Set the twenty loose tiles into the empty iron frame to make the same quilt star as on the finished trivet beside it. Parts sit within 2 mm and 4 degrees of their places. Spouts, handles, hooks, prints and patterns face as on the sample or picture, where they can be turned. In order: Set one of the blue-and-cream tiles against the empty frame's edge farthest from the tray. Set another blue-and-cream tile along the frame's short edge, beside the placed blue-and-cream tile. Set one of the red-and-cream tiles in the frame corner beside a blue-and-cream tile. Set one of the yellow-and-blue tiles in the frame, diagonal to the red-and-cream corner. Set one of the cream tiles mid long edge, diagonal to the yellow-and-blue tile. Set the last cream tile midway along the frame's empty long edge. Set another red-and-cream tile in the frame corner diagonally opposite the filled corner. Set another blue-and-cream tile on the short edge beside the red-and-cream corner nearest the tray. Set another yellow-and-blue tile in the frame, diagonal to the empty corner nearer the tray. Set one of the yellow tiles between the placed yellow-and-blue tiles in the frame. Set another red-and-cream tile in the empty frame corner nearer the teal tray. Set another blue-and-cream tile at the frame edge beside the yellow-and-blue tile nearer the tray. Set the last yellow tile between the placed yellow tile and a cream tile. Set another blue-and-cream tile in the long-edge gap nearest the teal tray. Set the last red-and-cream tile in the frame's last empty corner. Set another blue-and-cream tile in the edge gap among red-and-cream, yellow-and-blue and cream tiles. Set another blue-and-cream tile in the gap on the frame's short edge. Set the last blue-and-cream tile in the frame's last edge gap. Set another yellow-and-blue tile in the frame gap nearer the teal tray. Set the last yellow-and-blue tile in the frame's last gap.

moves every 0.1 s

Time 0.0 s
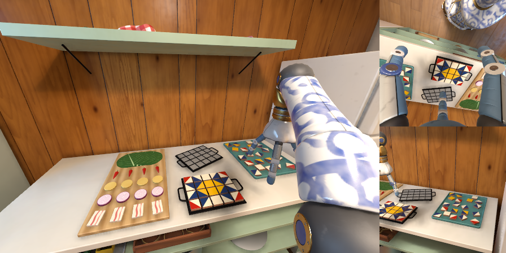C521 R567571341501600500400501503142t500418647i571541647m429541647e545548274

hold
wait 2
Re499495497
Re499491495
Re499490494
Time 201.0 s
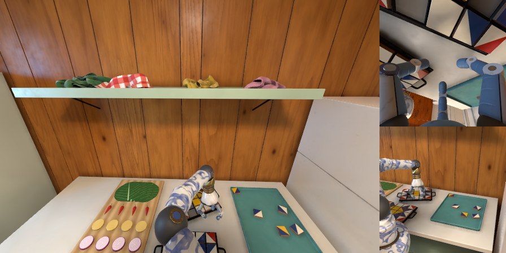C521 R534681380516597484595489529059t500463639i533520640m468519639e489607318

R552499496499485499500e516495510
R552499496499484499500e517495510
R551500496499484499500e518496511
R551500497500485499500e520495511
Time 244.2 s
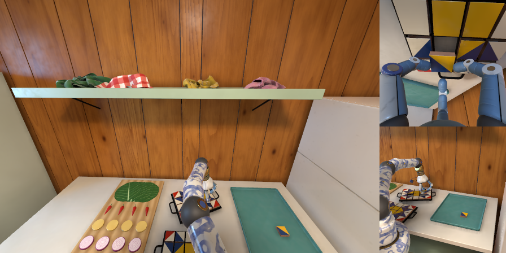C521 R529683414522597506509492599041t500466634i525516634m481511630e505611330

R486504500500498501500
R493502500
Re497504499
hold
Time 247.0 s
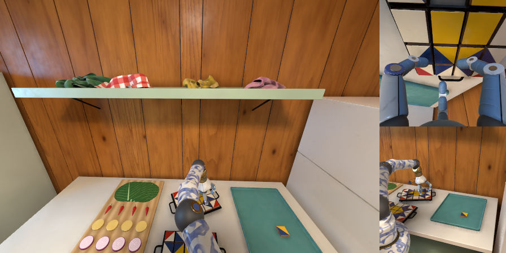C521 R529684412525596508510489599060t500461641i533520639m468518639e501612328

R533491485499504500500t500501498
R542494481500505500500t500502498i500499500m499501501
R546497478500506500500e504487498
R548499478499506500500t500499500e507491500
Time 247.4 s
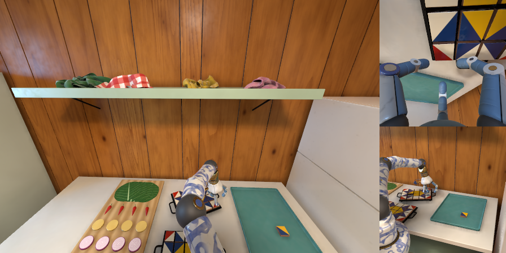C521 R546681405525597506517489598060t500463639i533519640m467519640e502605326

R548500478499506500500t500499500e510491501
R549499477500506500500e513491503
R549499477500507500500
R548500478499507500500
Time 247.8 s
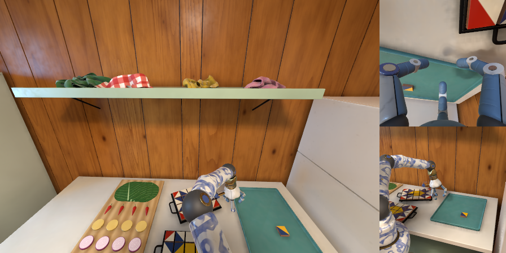C521 R568681395525597503527490596060t500462639i533519640m467519640e508600328

R548500478499506499500
R549500478499506499500
R549499478500506500500e523498507
R549500477500506500500
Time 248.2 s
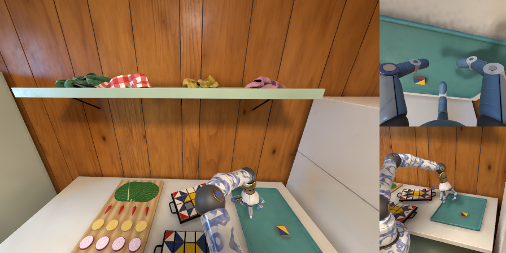C521 R590681385525597500535491593060t500462639i533519640m467519640e518598330

R548501477499506500500
R548501478499506500500
R547503479500506500500e529503506
R543505480500505500500e527506505
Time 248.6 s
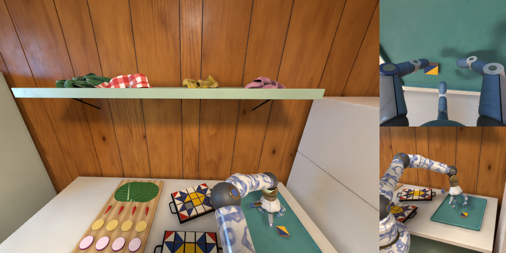C521 R611682375524597497544492589060t500462639i533519640m467519640e531598333

R537508483500504500500
R530509486500504500500
R520507490500503499500
R512506494
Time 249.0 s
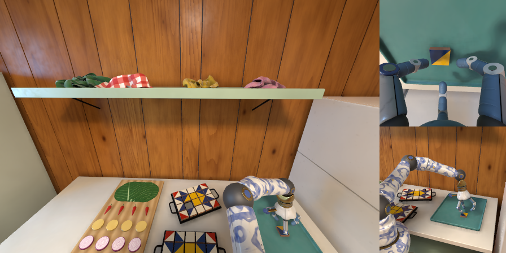C521 R624685369524597496549492587060t500462639i533519640m467519640e541600334

R506504497
R502502499500500500500
hold
hold
hold
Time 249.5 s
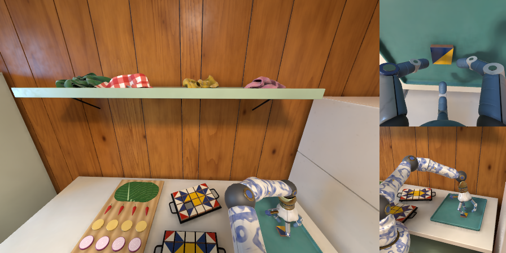C521 R626687368524597495549492587060t500462639i533519640m467519640e542601335

R500503500
R500507499
R500509498500500499500
R500510499
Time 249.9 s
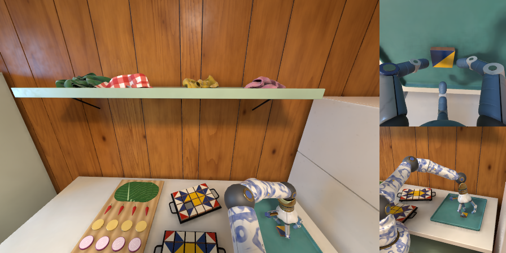C521 R626690368525597495549491587060t500462639i533519640m467519640e542602335

R500508500
R500504500
R500502499
hold
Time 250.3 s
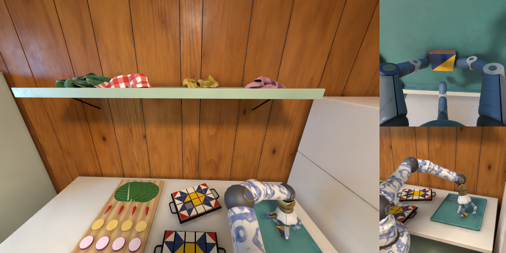C521 R626692367525597495549491587060t500462639i533519640m467519640e542603335

R500500500
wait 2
Rt500502499i497499497m502499497
R499500500t500505494i495498494m504498494
R499501501i496498494m504498494
R500501500i496498496m504498495
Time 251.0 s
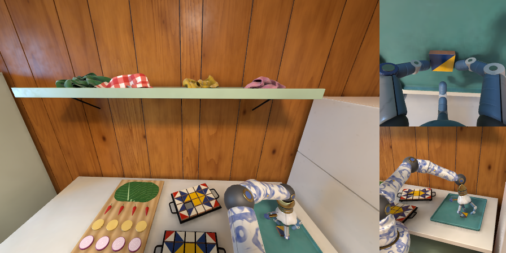C521 R625692368525597495549491587051t500466635i529517634m471517635e542603336

R501501500t500501499i496497498m504497498
Rt500501499
R500500500t500502499
R500499500t500501501m501499499
